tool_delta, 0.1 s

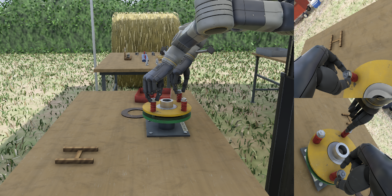R 139 272 1049, 1 100 1, -80 1 -60, 14, tips 15 27 124, 15 67 126, 7 45 65, -10 42 58, -22 41 52. L 23 272 928, 0 100 0, 91 0 40, 6, tips 15 -31 124, 15 -61 125, 7 -44 72, -10 -41 65, -21 -39 58. Base. Camera 424, 0 28 96, 100 1 0

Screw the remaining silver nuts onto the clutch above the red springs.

R498500499499500459501t500500500i500500500m500500503r500499506l500499504 L501501502499501537494t501491497i501506498m500500497r500500497l500499498 B500500500
